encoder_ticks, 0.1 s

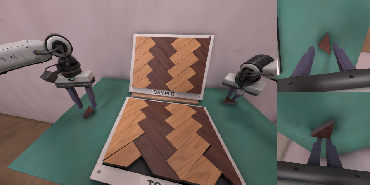R joints 109 49 -115 76 -107 73 -105, 636 -465 30, 38 -38 -84, 71 70 0, 13. L joints 111 59 -98 105 -77 97 -121, 436 297 59, 0 0 -100, -22 97 0, 53. Torso joints 372. Base. Camera 156 12 373, 79 11 -60, 14 -99 0
3294,2610,736,2912,835,2876,852,13,3311,2721,936,3243,1172,3154,670,53,372,0,0,2048

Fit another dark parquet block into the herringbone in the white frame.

3304,2627,735,2960,830,2894,878,13,3311,2721,936,3243,1172,3154,670,53,372,0,0,2048
